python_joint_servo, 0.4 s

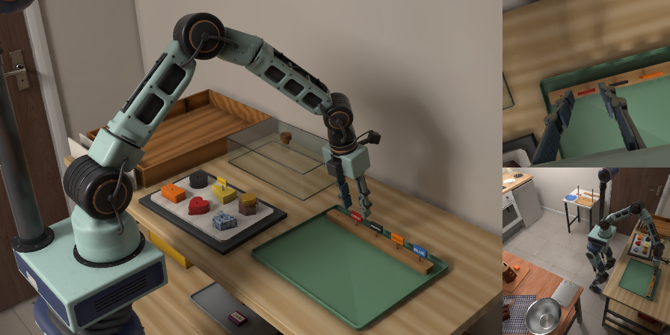R joints 2 41 -23 93 30 38 -39, 606 -177 86, 24 -3 -97, -2 -100 2, 50. Torso joints 396. Base. Camera -410 -1037 947, 55 68 -49, 76 -65 -5
arm.servo_j([0.033, 0.723, -0.407, 1.623, 0.529, 0.658, -0.688])
arm.gripper.move(0.050)
torso.move(0.396)
base.move(0.000, 0.000, 0.000)

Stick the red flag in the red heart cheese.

arm.servo_j([0.035, 0.752, -0.394, 1.633, 0.536, 0.614, -0.693])
arm.gripper.move(0.032)
